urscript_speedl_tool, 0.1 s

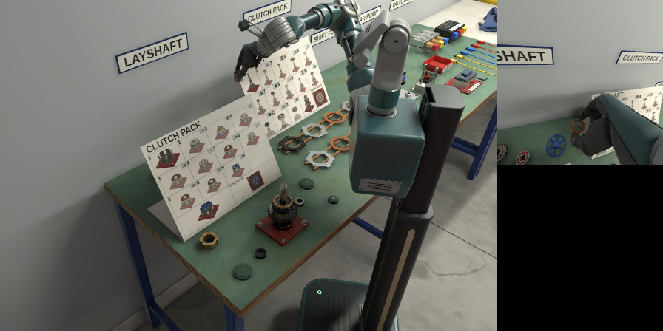R -39 613 1253, -46 88 -9, -19 0 98, 12, tips 15 29 124, 15 67 125, 7 45 63, -10 42 56, -22 42 51. Base. Camera 930, -1 62 78, 100 1 0

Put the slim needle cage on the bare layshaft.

speedl(in_tool([0.003, -0.120, -0.004, 0.34, 0.00, -0.63]), a=5)
rq_move(255)
set_thumb([0.000, 0.000, 0.000])
set_index([0.000, 0.000, 0.000])
set_middle([0.000, 0.000, 0.000])
set_ring([0.000, 0.000, 0.000])
set_little([0.000, 0.000, 0.000])
set_base([0.000, 0.000, 0.00])
